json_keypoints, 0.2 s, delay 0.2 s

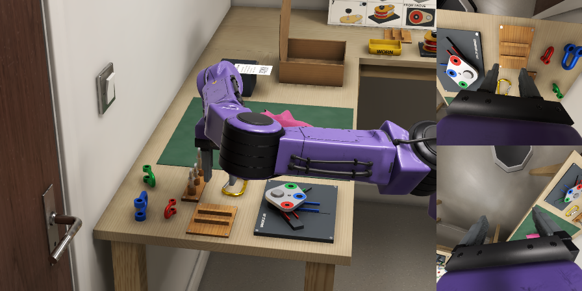R 345 -99 352, 0 0 -100, 0 100 0, 94. L 484 403 98, 0 -1 -100, 70 72 0, 44. Camera -700 1032 839, 79 -42 -45, -47 -88 0
{"right": {"points": [344.6, -98.9, 471.8, 344.6, -155.9, 351.8, 344.7, -41.9, 351.9]}, "left": {"points": [483.8, 403.7, 217.6, 506.1, 425.8, 97.4, 461.4, 380.1, 97.7]}}

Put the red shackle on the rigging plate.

{"right": {"points": [344.9, -99.0, 471.7, 344.8, -156.0, 351.7, 345.0, -42.0, 351.7]}, "left": {"points": [515.0, 497.5, 220.5, 539.3, 519.3, 100.7, 491.8, 476.5, 100.3]}}
